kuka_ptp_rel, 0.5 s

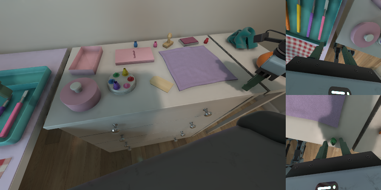R joints 128 100 -79 125 97 -100 6, 350 -481 844, 1 0 -100, 33 -94 1, 38. L joints 146 54 -81 113 -70 107 -117, 453 260 957, 1 0 -100, 0 -100 0, 60. Torso joints 251. Base. Head -18 55. Camera 229 -22 1140, 55 -18 -82, -31 -95 0

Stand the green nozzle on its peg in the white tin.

R: PTP_REL {A1 -0.95, A2 0.33, A3 -0.83, A4 0.40, A5 -0.85, A6 1.57, A7 -0.07}
